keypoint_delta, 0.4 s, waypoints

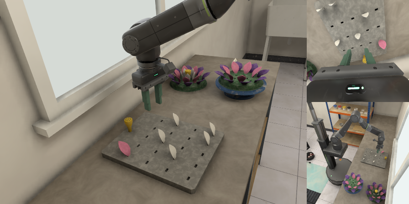R -33 382 655, 0 100 1, -69 1 -72, 41. Base. Camera 547, -4 50 87, 100 8 0

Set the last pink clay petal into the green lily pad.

R411531438490500504510499489 B500500500
